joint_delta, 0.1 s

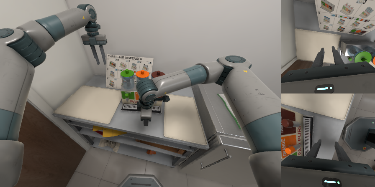R joints 95 17 -97 128 -98 88 24, 452 -19 100, 16 -3 -99, -98 5 -17, 60. L joints 108 28 -94 54 -80 103 -148, 759 298 305, 0 0 -100, 11 -99 0, 34. Torso joints 632. Base. Head 2 42. Camera 140 4 584, 74 3 -67, 4 -100 0

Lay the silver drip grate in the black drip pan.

done
